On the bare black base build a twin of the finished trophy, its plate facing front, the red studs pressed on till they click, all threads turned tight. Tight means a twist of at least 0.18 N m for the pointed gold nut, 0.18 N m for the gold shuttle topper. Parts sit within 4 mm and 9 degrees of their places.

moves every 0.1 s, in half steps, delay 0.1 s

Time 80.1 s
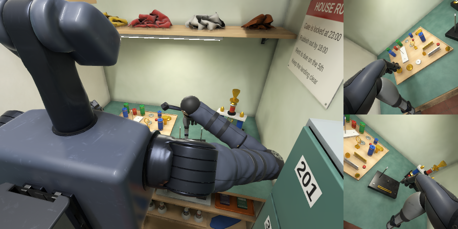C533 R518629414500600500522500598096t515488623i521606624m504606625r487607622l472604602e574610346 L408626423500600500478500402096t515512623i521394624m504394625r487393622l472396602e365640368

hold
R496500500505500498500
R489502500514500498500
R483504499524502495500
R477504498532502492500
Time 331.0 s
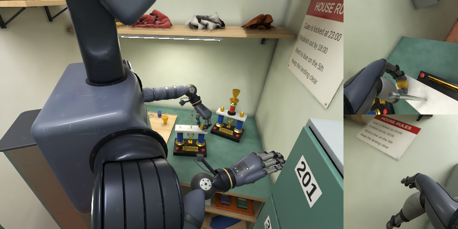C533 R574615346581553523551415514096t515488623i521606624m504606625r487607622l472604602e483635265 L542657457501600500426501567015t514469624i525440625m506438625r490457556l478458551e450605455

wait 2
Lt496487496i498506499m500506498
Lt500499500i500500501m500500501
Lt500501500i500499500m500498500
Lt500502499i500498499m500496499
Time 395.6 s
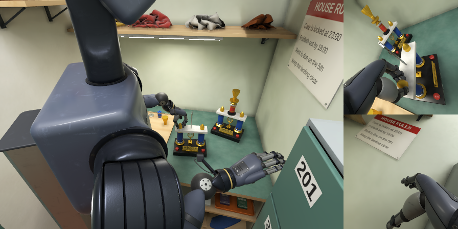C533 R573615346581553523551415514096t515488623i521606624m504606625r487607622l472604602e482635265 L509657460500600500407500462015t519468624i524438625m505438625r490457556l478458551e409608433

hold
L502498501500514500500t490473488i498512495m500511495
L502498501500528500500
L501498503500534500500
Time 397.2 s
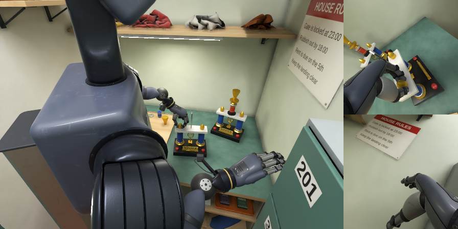C533 R573615346581553523551415514096t515488623i521606624m504606625r487607622l472604602e482635265 L509657459500600500400500509014t520468624i525440624m506437626r490457556l478458551e410591448

Lt496493498i499502499m500504499
Lt499501500i500499500m500499500
Lt499502500i500498500m500498500
Lt498503500i500497500m500496500
Lt498503500i500497500m500496500
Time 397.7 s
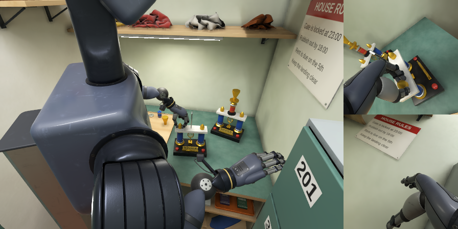C533 R574615346581553523551415514096t515488623i521606624m504606625r487607622l472604602e482635265 L510657460500600500401500510020t521472625i525437625m506435626r490457556l478458551e410591449

Li500497500
Lt498501499i500499500m500499500
hold
L499502497500492500500
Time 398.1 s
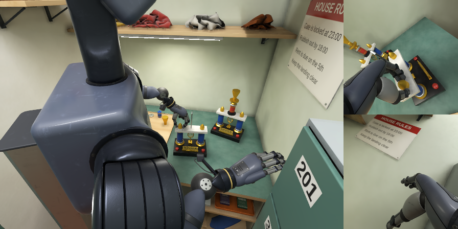C533 R574615346581553523551415514096t515488623i521606624m504606625r487607622l472604602e482635265 L510657460500600500401500510025t519474624i525435625m506432626r490457556l478458551e410591449

L499502497500482500500t500499500
L498502499500476500500
L500500500500478500500
L500500500500482500500t499500500i500499500r500502502l500501501
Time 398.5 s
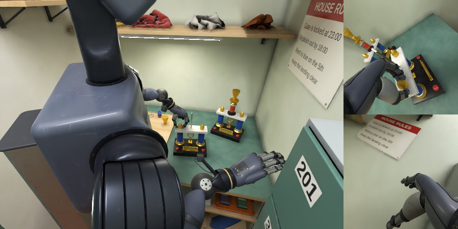C533 R573615346581553523551415514096t515488623i521606624m504606625r487607622l472604602e482635265 L510657460500600500400500495024t519473624i525435625m506432626r490457556l478458551e409595445

L500500500500488500500t498501500r500501504l501502505
Lr500501503
Lt498500501i499499501r500500502l500501503
Li499499501r500500502l500500503
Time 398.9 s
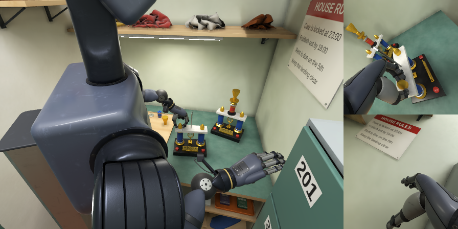C533 R574615346581553523551415514096t515488623i521606624m504606625r487607622l472604602e482635265 L510657460500600500400500490026t516474625i524434625m506432626r490459560l478460556e408596443

Lt498500500l500500502
Lt499495500i500504500m500505500r500501506l501501504
Lt499493500i500506500m500506500r500501505
L500498500t500499500i500506500m500506500
Lt500493498i499503499m500503499
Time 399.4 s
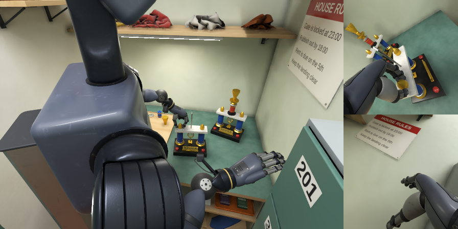C533 R573615346581553523551415514096t515488623i521606624m504606625r487607622l472604602e482635265 L509657460500600500400500490020t515472625i524437626m506437626r490460566l479461560e408596444

Lt501482494i498507497m500507496r500500498l500500498
Lt503472489i498512495m500511494r500500497
L500498500500502500500t503469488i498514495m500513494r500500497l501500497
L502496501500512500500i498515495r500500497l501499497
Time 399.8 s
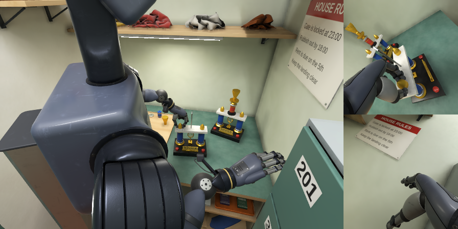C533 R573615346581553523551415514096t515488623i521606624m504606625r487607622l472604602e482635265 L509657460500600500400500491017t515469624i524437625m506437625r490460563l479461558e408596444

L503496499500526500500r500500497
L503498499501532498500m499513494r500500497l500500498
L501496498501530498500t502473489i498514495m499511495r500500497l500500498
L501496498500518500500t501470488i498515495m499511495l500500498
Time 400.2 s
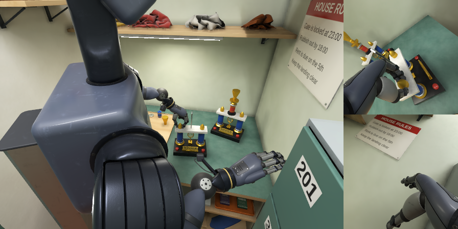C533 R573615346581553523551415514096t515488623i521606624m504606625r487607622l472604602e482635265 L509657460500600500401500511016t518469624i524437626m506439625r490460560l479460555e410590449

Lt500471488r500499497l500499498
L501496498500502500500t499471488i497515494l500499498
Li496514495l500499498
Lt499473489r499499499
L503496499500502500500
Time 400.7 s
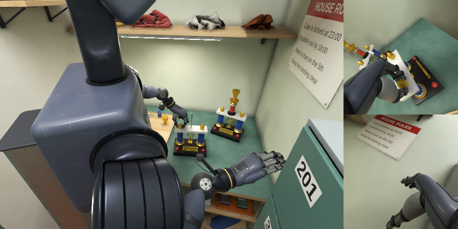C533 R573615346581553523551415514096t515488623i521606624m504606625r487607622l472604602e482635265 L509657460500600500401500515016t517469624i524438625m505439625r490459557l478459551e411590450

L503498499500512500500
L503498499500526500500t498473489m501510495r500498499l500499499
L503496499500532500500
L501496498500530500500
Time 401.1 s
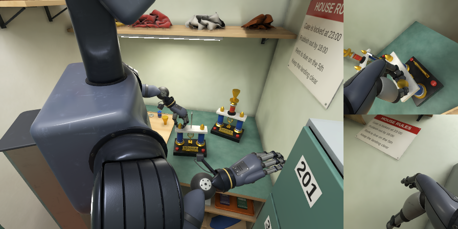C533 R573615346581553523551415514096t515488623i521606624m504606625r487607622l472604602e482635265 L509657460500600500404500530015t519469624i523437625m505439625r490457556l478458551e413588453

L502496496500520500500e511488514
Lt493473489
hold
hold
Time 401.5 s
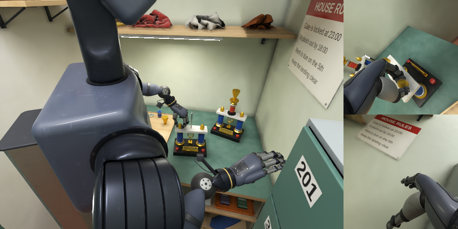C533 R573615346581553523551416514096t515488623i521606624m504606625r487607622l472604602e482635265 L510657460500600500407500537015t521469624i523437625m505440625r490457556l478458550e415586454

L500496496500514500500t491473488i498515494
L500496496500528500500
L500496496499532502500
L500496496499532502500t490473488i498516494
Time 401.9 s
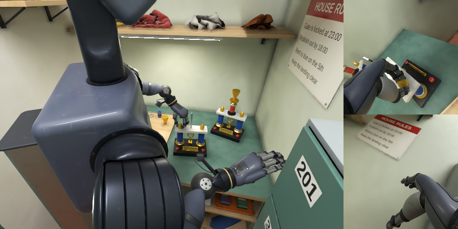C533 R574615346581553523551416514096t515488623i521606624m504606625r487607622l472604602e482635265 L510657461501600500414500551015t521468624i524437625m505440624r490457556l478458550e417586456

hold
L499496493499508502500t488473489
hold
hold
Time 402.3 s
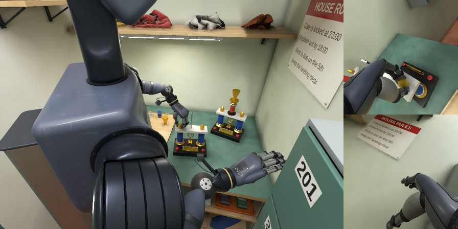C533 R574615346581554523552416514096t515488623i521606624m504606625r487607622l472604602e482635265 L510657461500600500418500557015t520468624i524437625m505440625r490457556l478458550e419586457

Lt495486496i499508498m501505498
Lt501500500i499500500m500500499
Lt500501500i500499500m500498500
Lt499502499i500497500m500497500
L500498496500502500500t499502499i500496500m500497500
Li500498500
